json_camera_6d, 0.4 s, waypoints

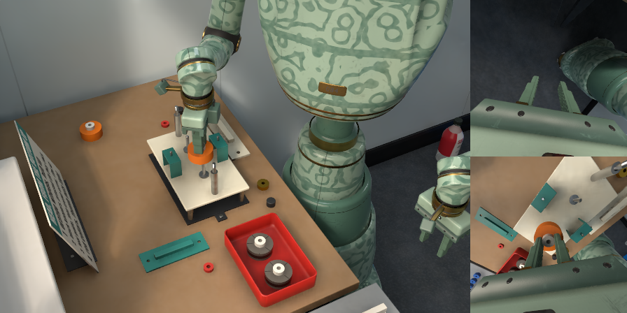R -78 -29 1332, 0 72 69, 18 -68 71, 23. L 428 187 1280, 0 72 69, -56 -57 60, 40. Base. Camera 1059, 0 -72 -69
{"right": {"position": [-0.078, -0.029, 1.332], "rotation": [-0.984, -0.124, 0.126, 0.177, -0.683, 0.709], "gripper": 0.023}, "left": {"position": [0.428, 0.187, 1.280], "rotation": [-0.828, 0.387, -0.407, -0.561, -0.571, 0.599], "gripper": 0.040}, "base": [0.000, 0.000, 0.000]}

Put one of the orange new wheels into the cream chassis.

{"right": {"position": [-0.072, -0.019, 1.336], "rotation": [-0.984, -0.129, 0.124, 0.179, -0.678, 0.713], "gripper": 0.001}, "left": {"position": [0.428, 0.187, 1.280], "rotation": [-0.826, 0.387, -0.411, -0.564, -0.572, 0.595], "gripper": 0.040}, "base": [0.000, 0.000, 0.001]}
